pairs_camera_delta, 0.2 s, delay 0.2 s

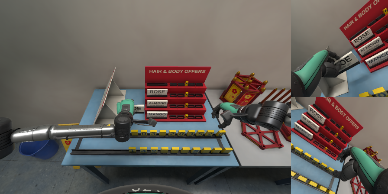R 329 108 538, 0 69 73, 0 -73 69, 35, tips 15 22 124, 23 72 125, 6 72 125, -10 40 66, -21 39 60. L -73 72 604, -4 35 94, 7 94 -34, 0, tips 19 -59 114, 22 -79 127, 6 -36 72, -10 -40 66, -22 -39 60. Base. Head 0 46. Camera 668, 0 -69 -72

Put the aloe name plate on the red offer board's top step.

R: position x=+0 y=+0 z=+0 grip=-1 thumb thumb_x=+0 thumb_y=+0 thumb_z=+0 middle middle_x=+1 middle_y=+0 middle_z=+0 ring ring_x=+0 ring_y=+0 ring_z=+0 little little_x=+0 little_y=+0 little_z=+1 | L: position x=+73 y=-67 z=+21 rotation rx=-0.7 ry=+0.0 rz=-0.1 thumb thumb_x=+1 thumb_y=-10 thumb_z=-7 index index_x=-1 index_y=+7 index_z=-1 middle middle_x=+0 middle_y=+1 middle_z=+0 ring ring_x=+0 ring_y=-1 ring_z=-1 little little_x=+0 little_y=+0 little_z=+0 | base forward=+0 left=+0 turn_left=+0.0
